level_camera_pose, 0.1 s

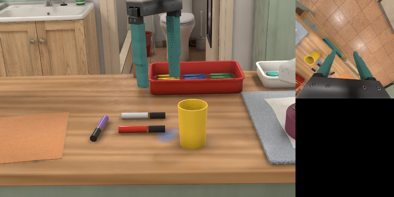R 9 227 649, 3 100 -7, -74 -3 -67, 58. Camera 490, -2 38 92, 100 4 0
R502557412503600493426497433058

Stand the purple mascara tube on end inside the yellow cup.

R499559424505598481423492437051
